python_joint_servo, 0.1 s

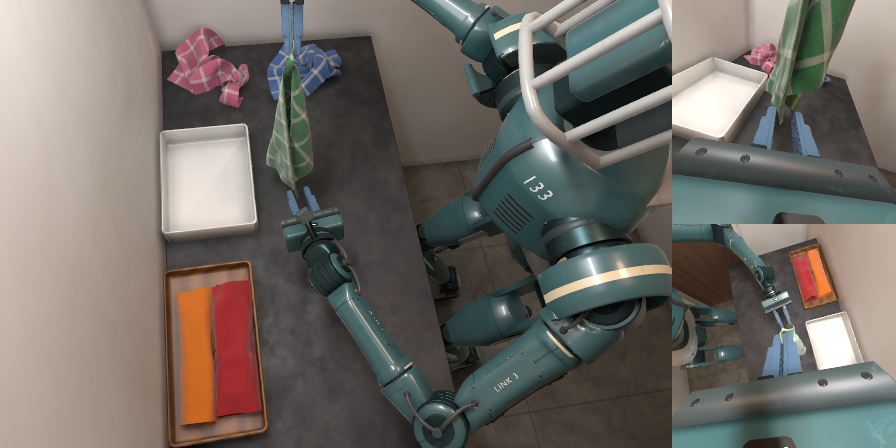R joints 98 48 -51 86 117 -106 -34, 451 -208 445, 6 57 -82, 100 -5 4, 2. L joints 53 26 -72 98 -87 27 -39, 454 -111 135, 14 -94 -31, -99 -15 -1, 23. Torso joints 325. Camera 511 372 1063, -12 -40 -91, -99 15 6
right.servo_j([1.709, 0.842, -0.893, 1.495, 2.047, -1.856, -0.597])
right.gripper.move(0.002)
left.servo_j([0.924, 0.459, -1.259, 1.704, -1.515, 0.474, -0.674])
left.gripper.move(0.023)
torso.move(0.325)

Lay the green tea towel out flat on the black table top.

right.servo_j([1.709, 0.842, -0.893, 1.495, 2.047, -1.856, -0.598])
right.gripper.move(0.001)
left.gripper.move(0.019)
